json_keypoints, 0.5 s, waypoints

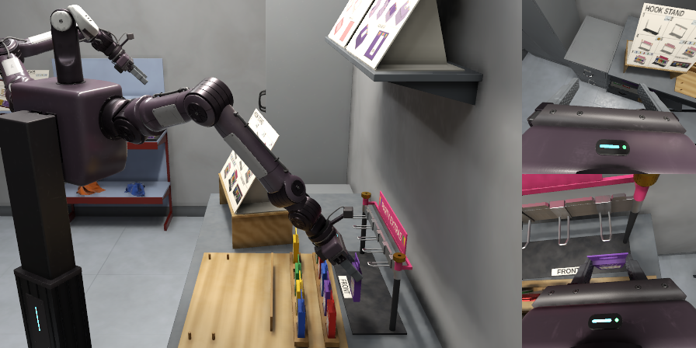R 195 -828 152, 33 -55 -77, -86 -51 0, 57. L 587 220 510, 48 -50 -72, -72 -69 0, 110. Base. Camera -929 -1208 827, 81 48 -33, 51 -86 0
{"right": {"points": [156.5, -761.3, 243.8, 228.7, -808.4, 151.9, 162.2, -847.4, 151.9]}, "left": {"points": [528.5, 280.2, 596.5, 539.8, 175.1, 510.2, 633.4, 265.3, 510.4]}, "base": [0.0, 0.0, 0.000]}

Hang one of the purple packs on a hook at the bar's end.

{"right": {"points": [164.4, -772.3, 242.1, 235.5, -820.9, 150.7, 171.6, -858.4, 150.9]}, "left": {"points": [528.6, 280.4, 596.4, 539.9, 175.2, 510.2, 633.5, 265.4, 510.3]}, "base": [0.1, 0.1, 0.000]}
